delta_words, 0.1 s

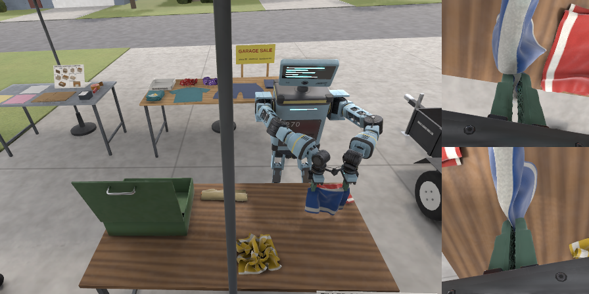R 460 1039 1097, -5 100 1, -3 1 -100, 3. L 631 1037 1091, 2 100 1, 9 -1 100, 8. Base. Camera 1265, -3 56 83, 100 5 0

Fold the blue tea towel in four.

R left 1 tipaway 0 close 3 L left 1 close 3 B509532500
